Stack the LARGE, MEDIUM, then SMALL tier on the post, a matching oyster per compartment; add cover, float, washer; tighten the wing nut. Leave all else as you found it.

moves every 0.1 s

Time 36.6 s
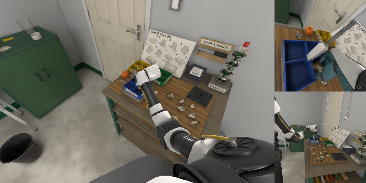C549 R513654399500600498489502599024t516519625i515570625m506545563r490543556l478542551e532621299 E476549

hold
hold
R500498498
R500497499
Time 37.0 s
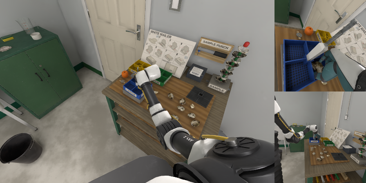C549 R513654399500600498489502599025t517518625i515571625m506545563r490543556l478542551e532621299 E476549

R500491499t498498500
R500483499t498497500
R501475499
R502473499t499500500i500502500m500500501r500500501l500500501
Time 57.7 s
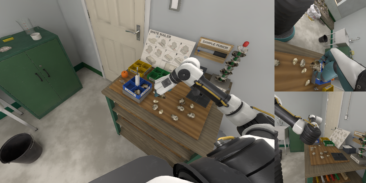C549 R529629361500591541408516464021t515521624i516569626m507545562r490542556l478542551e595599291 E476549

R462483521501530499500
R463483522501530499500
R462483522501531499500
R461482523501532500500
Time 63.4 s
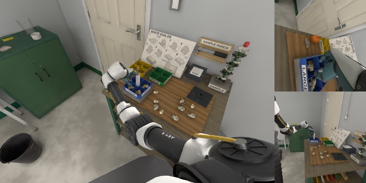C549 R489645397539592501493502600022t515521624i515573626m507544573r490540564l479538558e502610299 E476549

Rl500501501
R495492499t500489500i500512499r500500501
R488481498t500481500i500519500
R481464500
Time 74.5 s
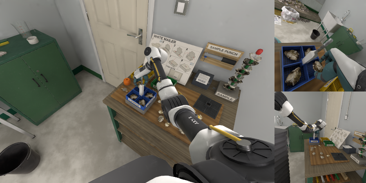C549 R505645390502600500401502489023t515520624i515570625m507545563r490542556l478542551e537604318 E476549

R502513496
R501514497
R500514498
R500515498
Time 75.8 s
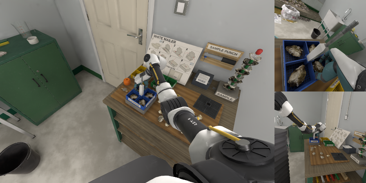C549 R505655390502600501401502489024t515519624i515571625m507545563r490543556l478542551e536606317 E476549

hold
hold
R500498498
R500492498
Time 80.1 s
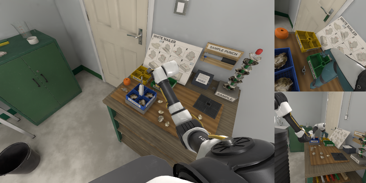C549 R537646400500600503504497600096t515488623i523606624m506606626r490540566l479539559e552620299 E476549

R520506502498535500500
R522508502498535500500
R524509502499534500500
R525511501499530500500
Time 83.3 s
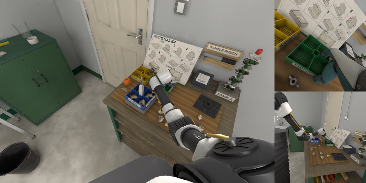C549 R551664402500600500562500578067t515507624i524589625m506589625r490540562l479540556e545619302 E476549

Rl500500498
Rr500500497l500500498
hold
R500490499t503535494r500500497l500501498
R499476499
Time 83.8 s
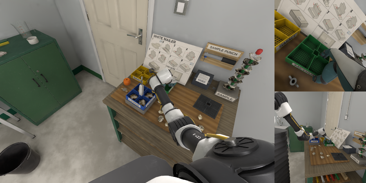C549 R551663402500600500562500578067t515506624i524589625m506589625r491540559l479540554e545619302 E476549

R495457499500494500500
R488442497501484500500r499501499l500501498
R482434495501474500500
R479435494501468501500
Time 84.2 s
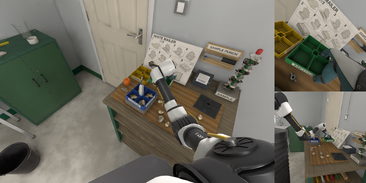C549 R547645401500600501548500588067t515507624i524589625m506589625r490540557l478541552e548618302 E476549

R479439495501464501500r500501499
R480443496501463501500
R480446495501463502500
R480448495500464502500i498482499r500502499
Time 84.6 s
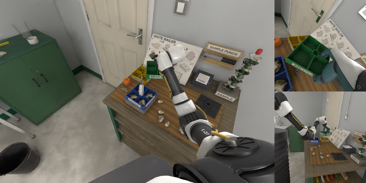C549 R540624400498600501503499600067t515507624i524589625m506589625r490541556l478542551e556613306 E476549

R479450492500464502500
R477450490499463502500
R475453486499464502500
R473458481499467502500
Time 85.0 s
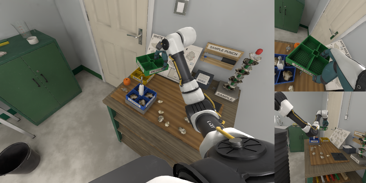C549 R533608397497600499462500592067t515507624i523589625m506589625r490543556l478542551e561604314 E476549

R472470474499470502500
R472484467499473502500
R475500464498478501500
R480513465498483501500
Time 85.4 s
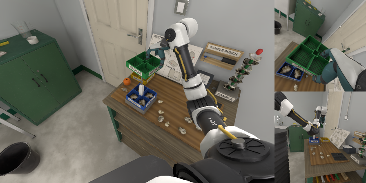C549 R522599386497600497428500569067t515507624i523589625m506589625r490543556l478542551e562602315 E476549

R486515473499488501500
hold
R497501495
hold
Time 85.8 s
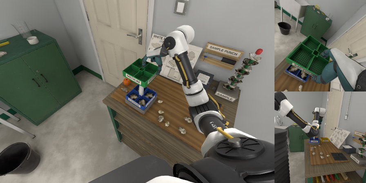C549 R518603379497600496421500561067t515507624i523589625m506589625r490543556l478542551e564605312 E476549

hold
hold
hold
R501508499499499501500
R501520499
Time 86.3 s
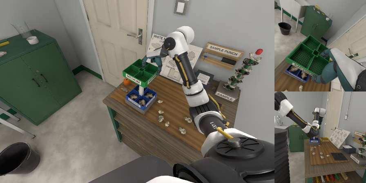C549 R519606379496600495420500560067t515507624i523589625m506589625r490543556l478542551e564606311 E476549

R501529499t501535494
R500530498
R500530498
R499530498
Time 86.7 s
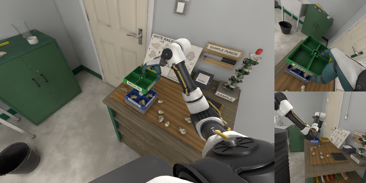C549 R519618379496600494420500560067t514507624i523589625m506589625r490543556l478542551e566610306 E476549

R499531499
R499531499
R500531499
R499530498
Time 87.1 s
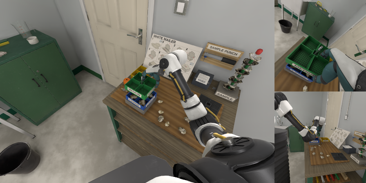C549 R519629379496600494420500560067t514507624i523589625m506589625r490543556l478542551e565614301 E476549

R499531498
R499530499
R500528499
R499524499
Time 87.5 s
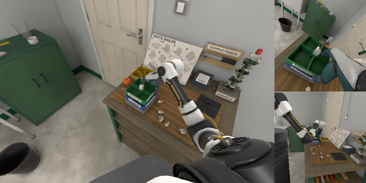C549 R519642379496600494420500560067t514507624i523589625m506589625r490543556l478542551e563618297 E476549

R499514498
R499505498
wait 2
Rt501518499i500491500m500492499
Rt499500500i500499500m500499500
Rt500498500i500502500m500502500
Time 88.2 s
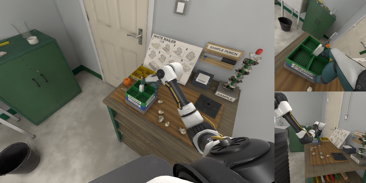C549 R519645379496600494420500560069t514506624i523589625m506590625r490543556l478542551e563619296 E476549

Rt500496500i500504500m500504500
Rt500492499i500507500m500507500r500499502l500499501
Rt501493500i500506500r500497503l501497503
Rt501497500i500501500m500501500r500498506l500498505
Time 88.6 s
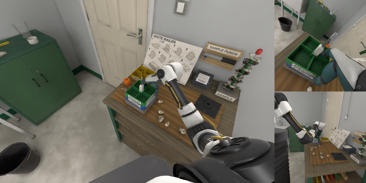C549 R519645379496600494420500560080t514500624i523595625m506595625r490542557l478541551e563619296 E476549

Rr500499504
Rt500502500i501498500l500500502
Rr500501504l501500502
Rt500501500
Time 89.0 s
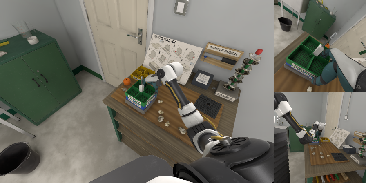C549 R519645379496600494420500560081t515499624i524595625m506595625r490541561l478539556e563619296 E476549

R499497499
R499491499r500500502l500500502
R499482499r500499501
R500475499l500500502
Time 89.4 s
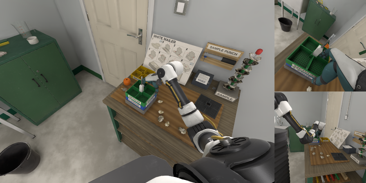C549 R519643379496600494420500560080t515499624i524594625m506595625r490541566l479539559e563619296 E476549

R499472499
R499478499
R499487499
hold
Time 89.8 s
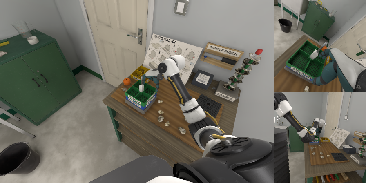C549 R519635379496600495420500560080t515499624i524594625m506595625r490540566l479539560e564616299 E476549

hold
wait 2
Ri499500500m500498500
Rt500497500i497503500m500488499
Rt500493500i494507500m499461482
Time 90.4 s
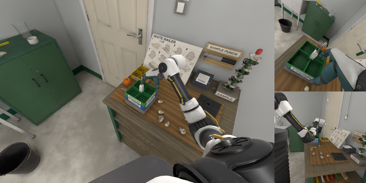C549 R519635379496600494420500560079t515498624i522596625m506587624r490540566l479539560e564616299 E476549

Rt500490499i493510498m500454463
Rt500492499i494507498m501466456
Rm501486470
hold
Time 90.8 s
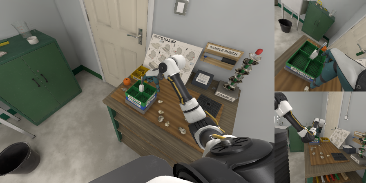C549 R519635379496600494420500560072t515488623i515605624m506544579r490540566l479539560e564616299 E476549

Rm500499493
hold
Rt500502500i500496501
R508496498501499500500t500511501i500482502
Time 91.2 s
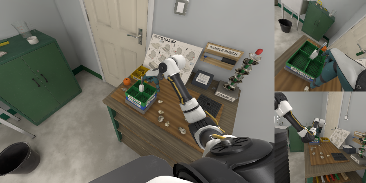C549 R519635379496600494420500560069t515490623i515603624m506544574r490540566l479539560e564616299 E476549

R521492497501498500500t500514501
R535491494502497500500t500515501i500486501
R543492490502495501500t500513500i500489500
R541496484503494502500t500513500i500490500
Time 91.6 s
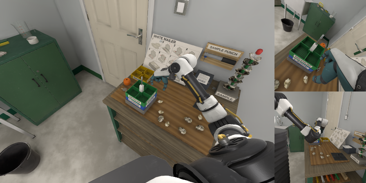C549 R532633377496600497417498556041t515508624i515583626m506544574r490540566l479539560e581609296 E476549

R535501479503494502500t500505500i500497500
R525508474502495501500i500499500
R517514471502494500500t500503500i500498500
R508520467501494499500t500503500
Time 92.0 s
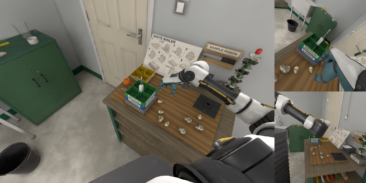C549 R541637368495600500413496549034t515513625i515579626m506544574r490540566l479539560e603589289 E476549

R502526463500493498500t500504500
R494532459500492496500t501508499i501490498m500500499l500500499
R489536456500492495500t500502500i500500499m500499500l501500500
R487533460500494496500i500502500m500500501
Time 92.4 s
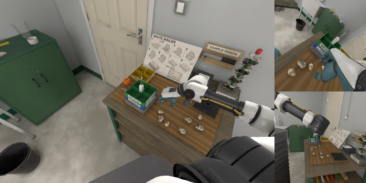C549 R540649352500600500409500541026t515518624i516574625m506543574r490540566l479539559e609583283 E476549

R488527466499496497500m500500501l500500501
R491517479500497498500
Rt500499500
R498501498
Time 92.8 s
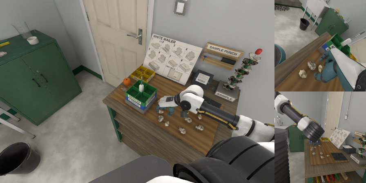C549 R537655345502600500407502537029t515516624i515578625m506544575r490540566l478539560e607593276 E476549

hold
hold
hold
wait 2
R498499501
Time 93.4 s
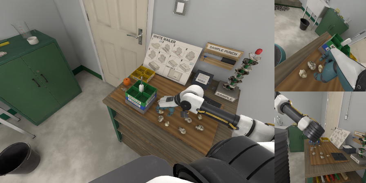C549 R537655345502600500407502537030t515516624i515578625m506544575r490540566l478539560e607592276 E476549

hold
R498500501
hold
R498499500
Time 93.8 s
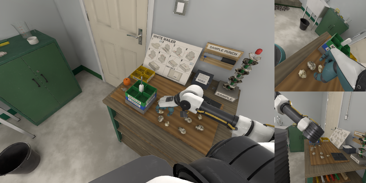C549 R537656345502600500407502537030t515516624i515578625m506544575r490540566l478539560e607593275 E476549

hold
R497501499500502500500i500499500
R495506497500508500500
R493512495500514500500
R493518494500516500500
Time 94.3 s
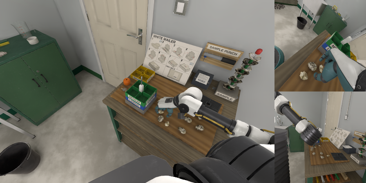C549 R536657344502600500410502543029t515516624i515577625m506544575r490540566l478539560e604599271 E476549

R494521495500513500500
R496520498
R498516500500503500500
R499509501
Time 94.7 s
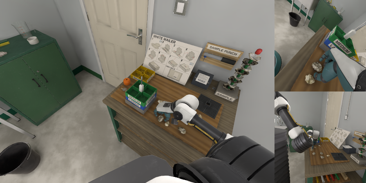C549 R535666343501600499417502556029t515516624i515577625m506544575r490540566l478539560e596610264 E476549

hold
hold
hold
Rt500505500i500495500
hold
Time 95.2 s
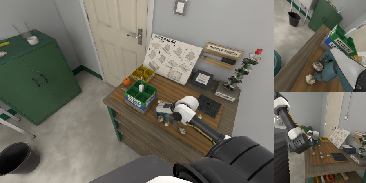C549 R535667343501600499417501556028t515517624i515576625m506544574r490540566l478539560e595611263 E476549

Rt500505500i500495500
Rt500504500i500495500
Rt500504500i499495500
Rt500504500i499495500
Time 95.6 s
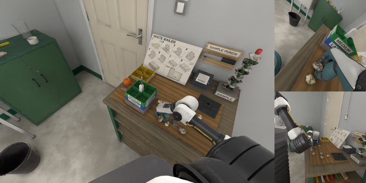C549 R535667343501600499417501556019t515522625i515570626m506544574r490540566l478539560e595611263 E476549

Rt500505500i500495500
Rt500501500i500498500
Rt500504499i501495499m500500499l501500499
Rt500508498i501490498m500500497r500500497l501500497
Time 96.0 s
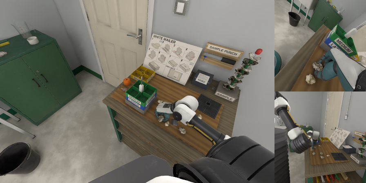C549 R535667343501600499417502556017t515524625i515568626m506543574r490540566l479539560e595611263 E476549

hold
Rt501510498i501490498m500500497r500500497l501500497
Rm500500497r500500497l501500497
Rm500500497
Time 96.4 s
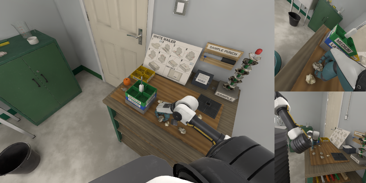C549 R535667343501600499417502556016t515524624i515567626m506544570r490540561l480539556e595611263 E476549

Rm500500497r500500497l500500498
Rm500500497r500500497l500500498
R499490501
R500478503m500500497r499501498l500501498
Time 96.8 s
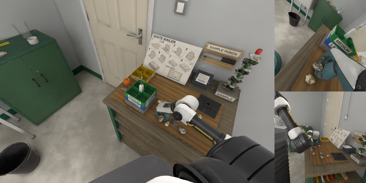C549 R535665343501600499417502556016t515524624i515567626m506544567r491540558l479539553e596610264 E476549

R504464513499500498500
R508457526498500497500m500500497r499501498
R512452538496500494500m500501498r500501499l500501499
R514453544494500492500
